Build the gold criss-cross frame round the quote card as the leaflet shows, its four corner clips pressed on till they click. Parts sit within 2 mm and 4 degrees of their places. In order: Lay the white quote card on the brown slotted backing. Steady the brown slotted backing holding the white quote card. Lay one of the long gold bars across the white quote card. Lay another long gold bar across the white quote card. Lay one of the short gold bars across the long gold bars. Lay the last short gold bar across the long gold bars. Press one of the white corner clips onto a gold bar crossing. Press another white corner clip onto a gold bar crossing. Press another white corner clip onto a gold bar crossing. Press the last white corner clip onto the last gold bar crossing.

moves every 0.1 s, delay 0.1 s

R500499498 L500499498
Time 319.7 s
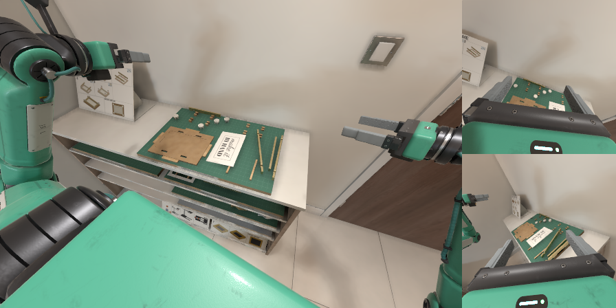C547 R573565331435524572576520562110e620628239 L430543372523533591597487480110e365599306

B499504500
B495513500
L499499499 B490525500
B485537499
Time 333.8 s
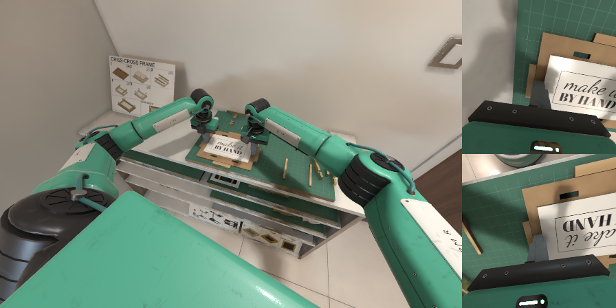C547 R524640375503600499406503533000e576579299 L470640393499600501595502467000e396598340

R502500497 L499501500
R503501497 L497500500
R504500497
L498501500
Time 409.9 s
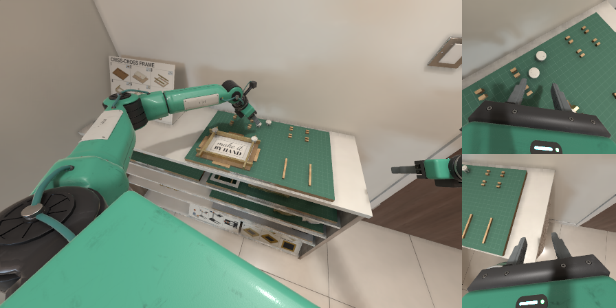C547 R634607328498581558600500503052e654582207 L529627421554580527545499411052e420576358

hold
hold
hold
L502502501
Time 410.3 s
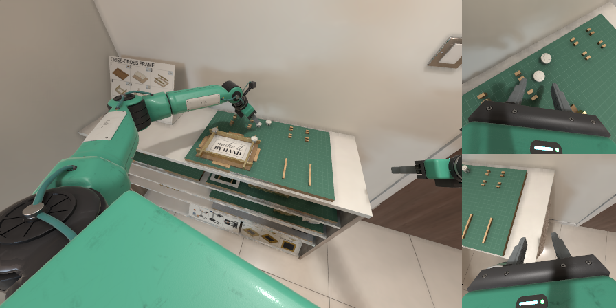C547 R634607328498581558600500503052e654582207 L529628423554580527545500411052e421577358

L507506503
L511511504500499500500
L512513505
L511513505
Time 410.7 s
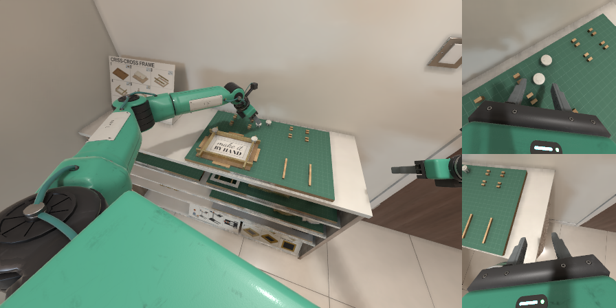C547 R634607328498581558600500503052e654582207 L532631425554580528546500411052e426579359

L509512504
L506510503
L505507501
hold
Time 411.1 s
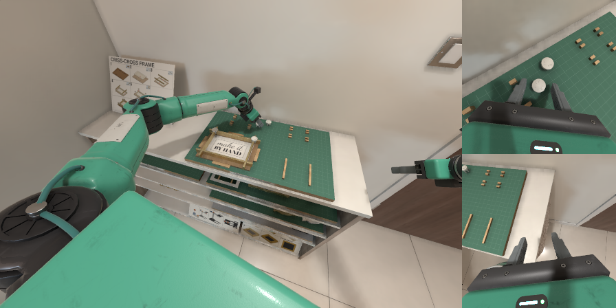C547 R634607328498581558600500503052e654582207 L536637427554580528546500411052e430581359

hold
L499499500
L499499500500500500468
L500499499
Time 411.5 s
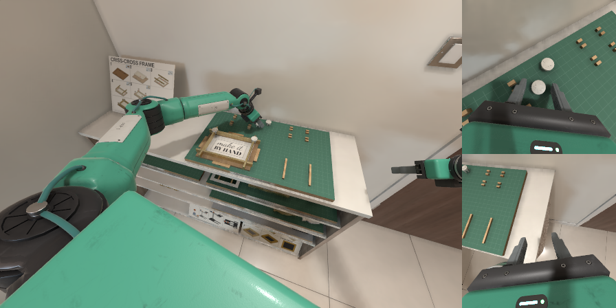C547 R634607328498581558600500503052e654582207 L536637427554580528546500411051e430581359

hold
hold
L499498499
L499495499
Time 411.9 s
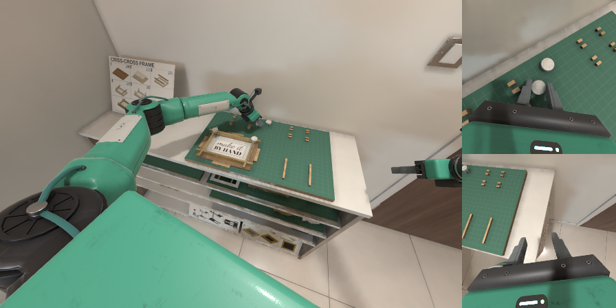C547 R634607328498581558600500503052e654582207 L537637427554580528546500411029e430581359

L499490499
L499482499
L499476499
L499478500
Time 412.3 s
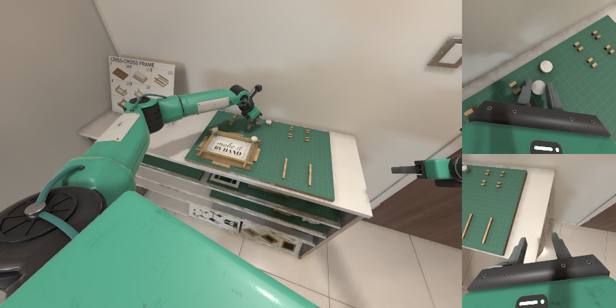C547 R634607328498581558600500503052e654582207 L536631427554580528546500411029e429578359

L499486500
L500492499
L500496499
hold
